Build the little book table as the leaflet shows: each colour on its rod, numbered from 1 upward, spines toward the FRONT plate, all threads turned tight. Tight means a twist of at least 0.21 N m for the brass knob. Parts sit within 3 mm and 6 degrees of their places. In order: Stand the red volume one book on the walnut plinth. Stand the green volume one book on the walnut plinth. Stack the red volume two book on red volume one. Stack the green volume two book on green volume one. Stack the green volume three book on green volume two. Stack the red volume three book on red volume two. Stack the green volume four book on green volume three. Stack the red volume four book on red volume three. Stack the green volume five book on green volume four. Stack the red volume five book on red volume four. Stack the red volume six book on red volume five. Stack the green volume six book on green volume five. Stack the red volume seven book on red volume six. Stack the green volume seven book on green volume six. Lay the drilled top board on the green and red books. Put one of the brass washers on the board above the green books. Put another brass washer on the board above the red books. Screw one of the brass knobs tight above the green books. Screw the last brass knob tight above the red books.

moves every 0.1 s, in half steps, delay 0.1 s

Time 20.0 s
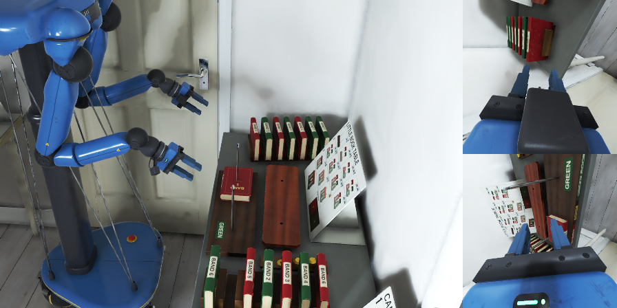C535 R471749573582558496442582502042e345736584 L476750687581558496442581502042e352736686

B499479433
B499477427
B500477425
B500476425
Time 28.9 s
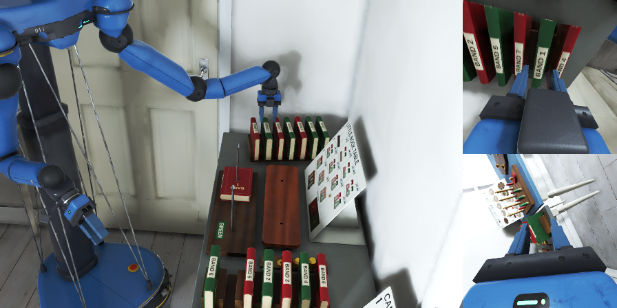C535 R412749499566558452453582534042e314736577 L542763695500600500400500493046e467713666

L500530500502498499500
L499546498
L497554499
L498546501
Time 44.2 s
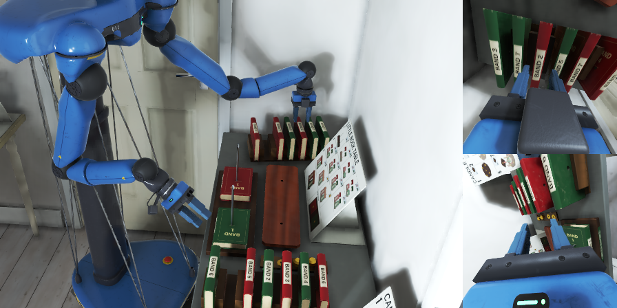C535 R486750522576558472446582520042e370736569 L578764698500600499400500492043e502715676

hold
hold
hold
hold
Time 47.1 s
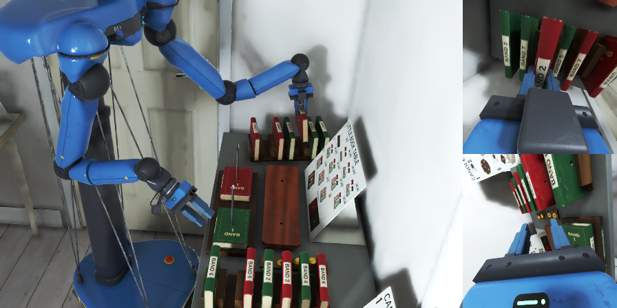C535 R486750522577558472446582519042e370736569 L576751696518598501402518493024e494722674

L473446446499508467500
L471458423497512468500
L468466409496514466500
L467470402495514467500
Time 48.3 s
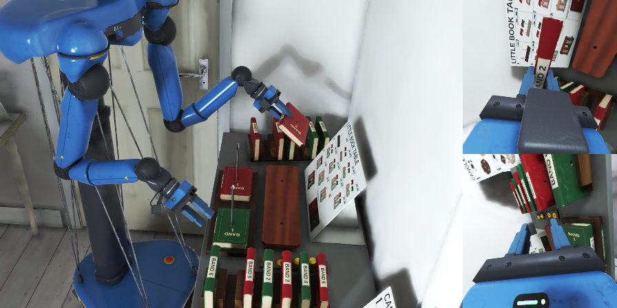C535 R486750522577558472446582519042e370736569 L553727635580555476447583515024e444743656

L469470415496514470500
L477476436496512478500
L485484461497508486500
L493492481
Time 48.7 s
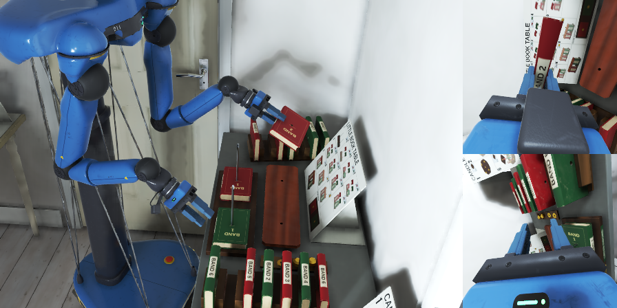C535 R486750522577558472446582519042e370736569 L548723623585543470460590516024e435743658

hold
L500498500499500498500
hold
L498498501499500498500
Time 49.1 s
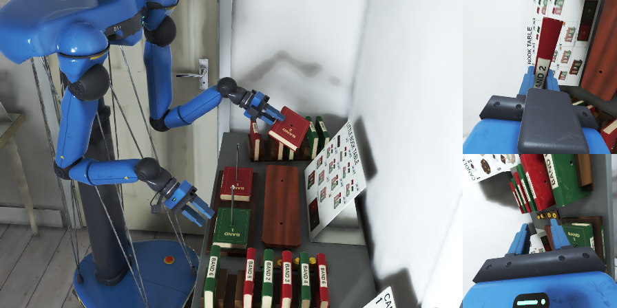C535 R486750522577558472446582519042e370736569 L548723622585543470461590516024e435743658

hold
B499499501
B495496510
B487490527
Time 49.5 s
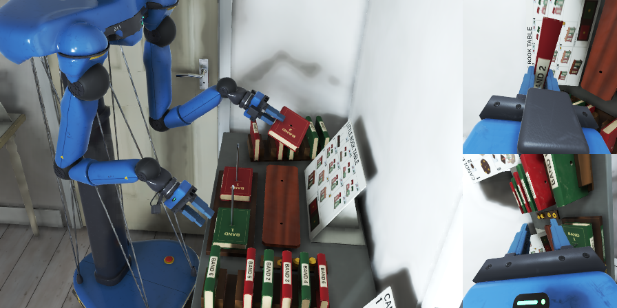C535 R487750523577558473445582519042e370736569 L548723624586543471460590516024e433743658

B479483543
B473478554
B472476558
B473477556
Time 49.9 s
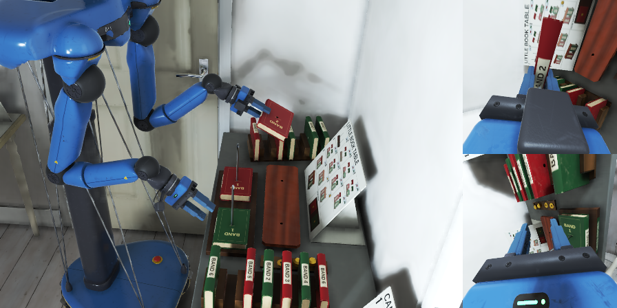C535 R486749532580558485443582510042e364736559 L530723641589542484459591509024e412743657

B478481547
B485488532
B495495514
hold
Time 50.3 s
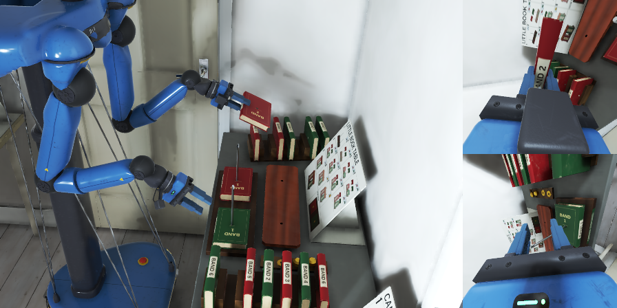C535 R485749537582557493443582505042e361736552 L518722650590542493458591505024e399743655

hold
hold
hold
hold
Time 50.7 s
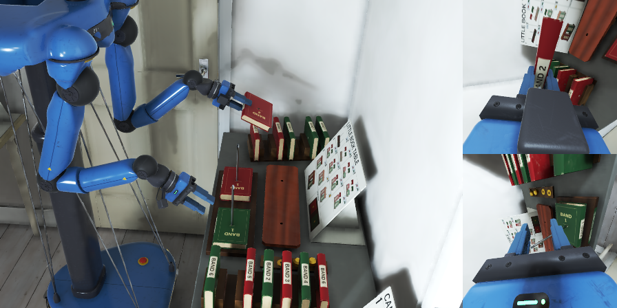C535 R486750538581558493442582504042e361736552 L519723651590543493458590505024e400743655

L488496486500500496500
L479498470499500494500
L466506450497500486500
L455516437497500477500
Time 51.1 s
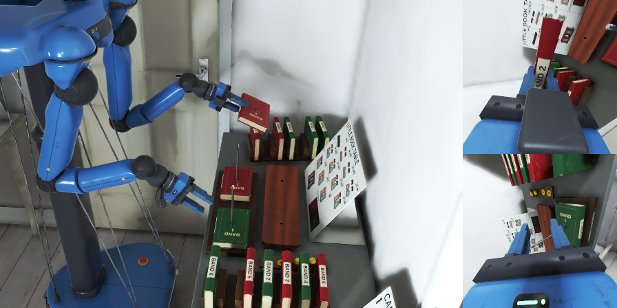C535 R486750537581558493442582504042e361736552 L514724642593535493465594504024e392742656

L455524437498500474500
L460532446496500473500
L469538455496502473500
L475538463497502477500
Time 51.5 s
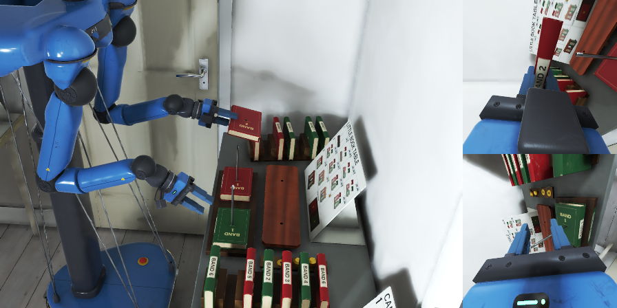C535 R486749537581558493443582504042e361736552 L505732631598516493484599502024e377737667

L480536470498500479500
L482534473499500480500
L483528475498502483500
L487522482497502486500
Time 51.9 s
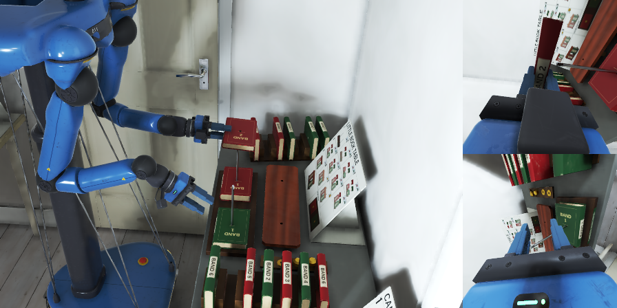C535 R486750537581558493442582504042e361736552 L502739626600504492496600501024e376736673

L493512490497500490500
hold
hold
hold
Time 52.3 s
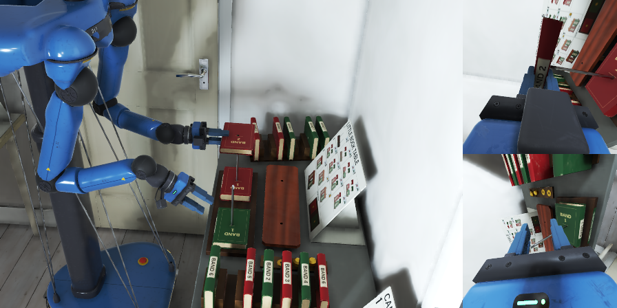C535 R486750537581558493442582504042e361736552 L501741625600500492500600500024e376736674

hold
hold
L498494501
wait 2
L500496500501500497500
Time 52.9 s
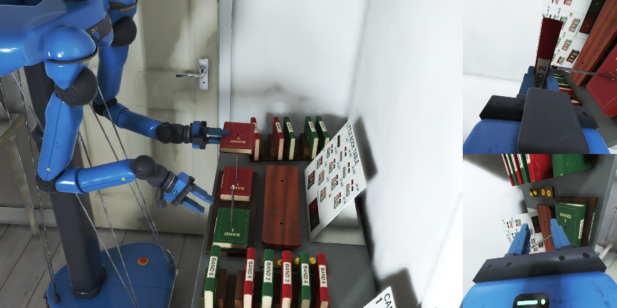C535 R486750537581558493443582504042e361736552 L501740625600500492500600500024e376736674

hold
hold
L502506499
L504514498
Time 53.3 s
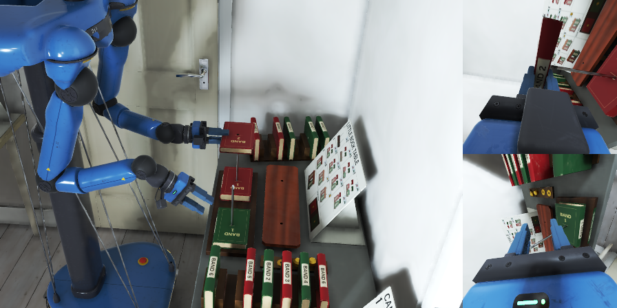C535 R486750537581558493443582504042e361736552 L501740625600500492500600500024e376736674

L504512498
L502510499
L500510500
L498510501
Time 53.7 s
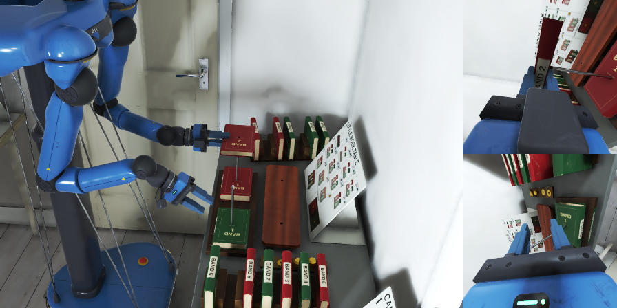C535 R486750537581558493442582504042e361736552 L502744624600499492501600500024e377736674

L497512499500500500500
L499514498
L500508500
L500502500
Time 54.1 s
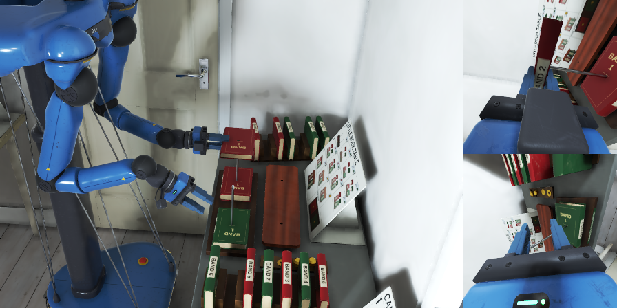C535 R486750537581558493442582504042e361736552 L501747624600500492500600500024e377736674

hold
hold
L500516500
L500536500
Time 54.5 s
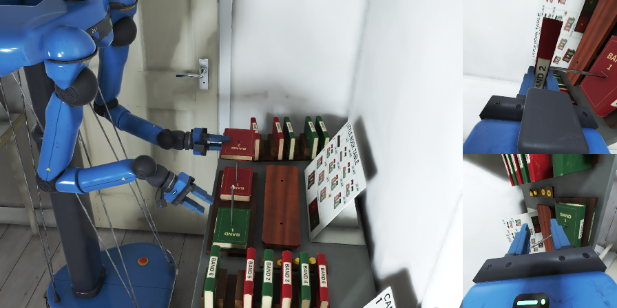C535 R486750537581558493443582504042e361736552 L501747624600500492500600500024e378737673

L500558500
L500576500
L500584500
L500582500
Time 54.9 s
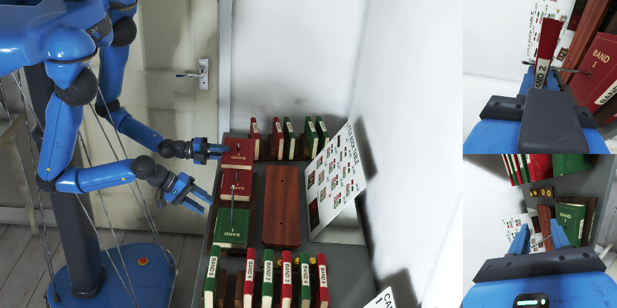C535 R486750537581558493442582504042e361736552 L502762624600500492500600500024e381738671

L498580501
L498570501
L500548500
L499528498500500500510
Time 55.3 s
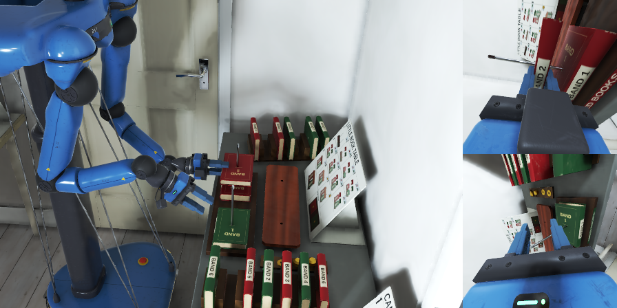C535 R486750537581558493442582504042e361736552 L501779624600500492500600500024e386740668

L500512500500500500507
hold
hold
hold
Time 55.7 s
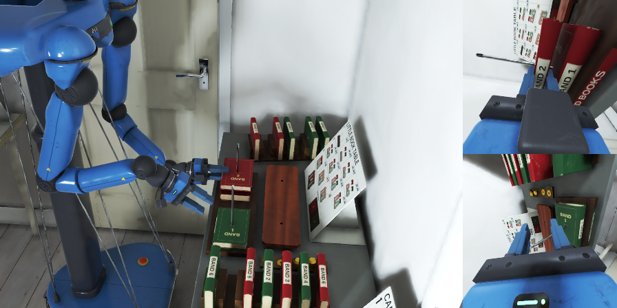C535 R486750537581558493443582504042e361736552 L502782624600500492500600500034e386740667

hold
L497496499
hold
L494498501
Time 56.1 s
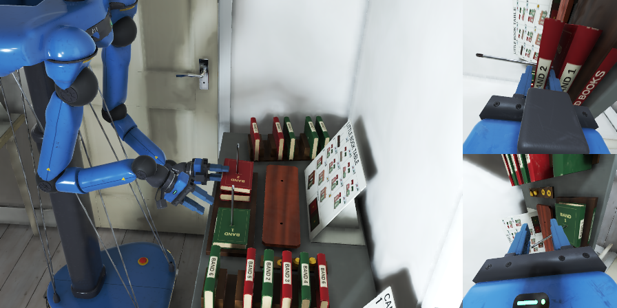C535 R486750537581558493442582504042e361736552 L501782624600500492500600500032e386740667

L483500502
R499500498500500500505 L472502503
R509502491501500506500 L468504503
R521506480502500513500 L468502503
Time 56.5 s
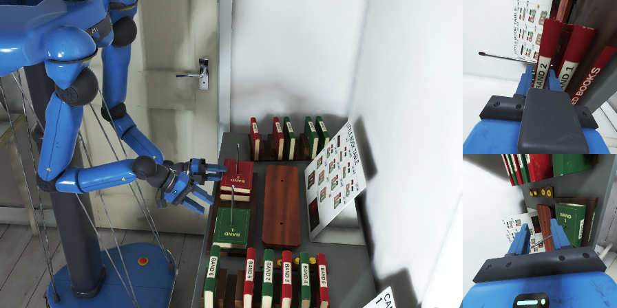C535 R486750537581558493442581505042e364736553 L498782625600500492500600500031e385739670

R539512462502500521500 L472498503
R553518449502500530500 L477494503499500503512
R562520440503500537500 L478486504500500509500
R563520437504500538500 L479476508501500515500
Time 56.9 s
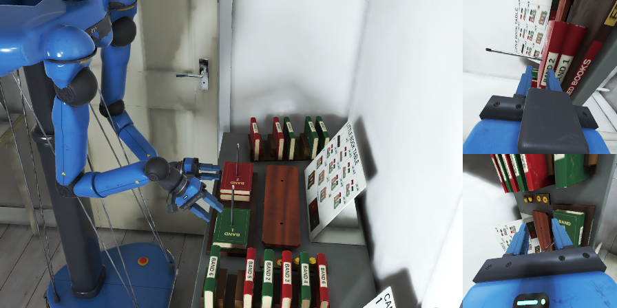C535 R497754526566575495425566506047e389742550 L491781626600503493497600500031e382737676

R562518436501500538500 L488466517503500523500
R559514439501502538500 L498456523504500530500
R548510449503502532500 L501452524502500526500
R540510460502500526500 L504454525502500521500
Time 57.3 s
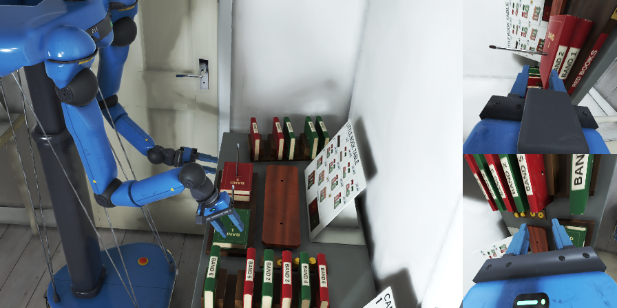C535 R509757514546589496411546507047e418740540 L490773630598520493480598502043e372733679

R535510462502500521500 L506456526501500520500
R533508463501500520500 L506456526501500520500
R534508465501500520500 L506458530503500519500
R535508467502500521500 L509458531502500517500
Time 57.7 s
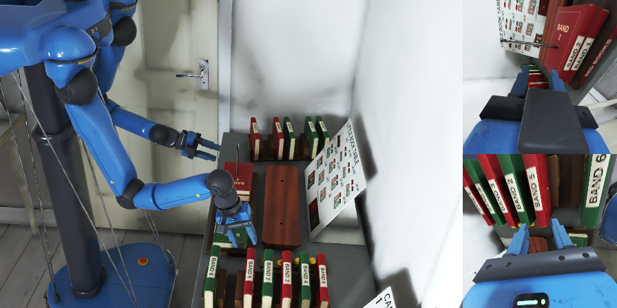C535 R517759506530595498405530508047e433734533 L491763635593535493465594502043e364731673

R536508464502500521500 L510458533503500519500
R541510457501502524500 L511458544503500523500
R546510453501502529500 L513456554502500526500
R538506459501500524500 L512466546502502521500
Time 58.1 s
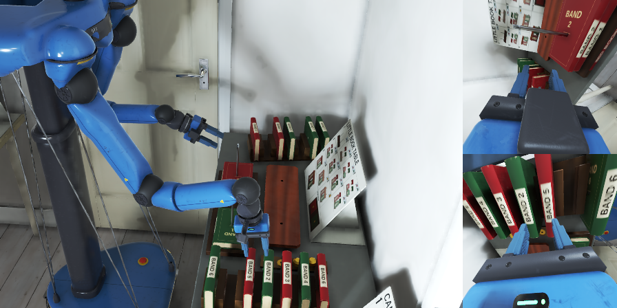C535 R527762495508600500401508509047e450721525 L493752646585552494448585503043e365733660

R527504473501500515500 L509480531501502515500
R515502486500500509500 L503490519
L500496509501500502500
hold
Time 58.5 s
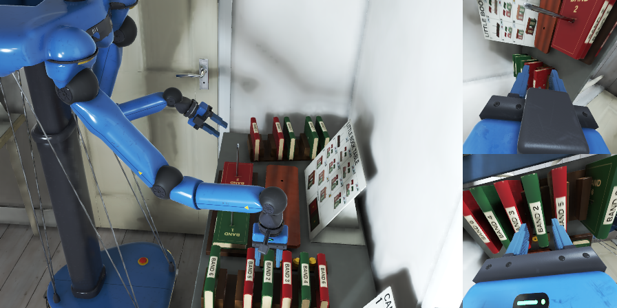C535 R531763491500600500400500509047e458713522 L495749651581558494442582505043e369736655

hold
hold
hold
L500502500
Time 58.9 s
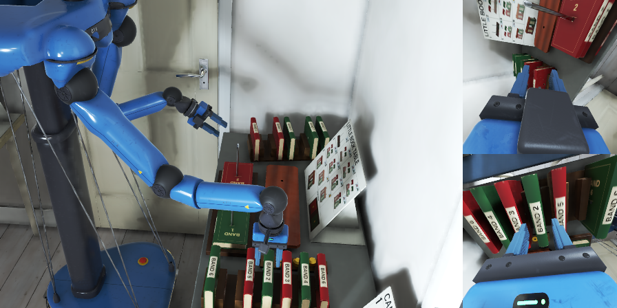C535 R531763491500600500400500508047e458714522 L495750651581558494442582505043e369736655

R500502500 L500504500
L500502500
hold
hold
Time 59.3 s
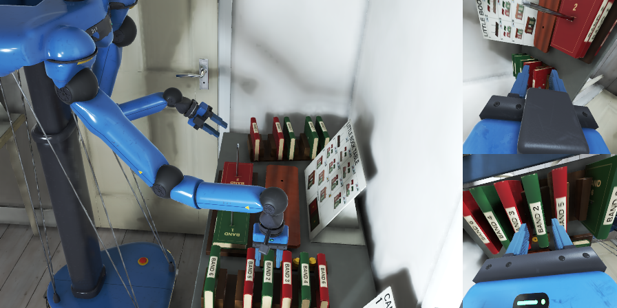C535 R531763491500600500400500508047e458714522 L495750651581558494442581505043e369736655

R503514501
R505532502
R505546502
R503554501
